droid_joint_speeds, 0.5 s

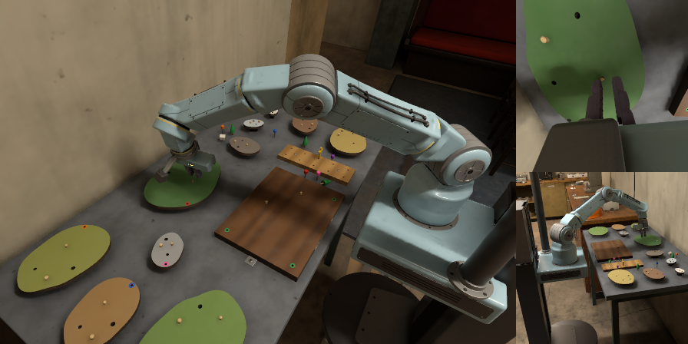R joints -38 62 -23 63 -13 73 82, 655 257 871, 4 -25 -97, -99 -17 1, 14. Torso joints 520. Base. Camera 165 751 1445, 37 -67 -64, -85 -52 5

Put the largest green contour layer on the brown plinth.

[0.01, 0.01, 0.00, -0.02, 0.00, 0.00, 0.00, 0.80, 0.000, 0.000, 0.000, 0.000]
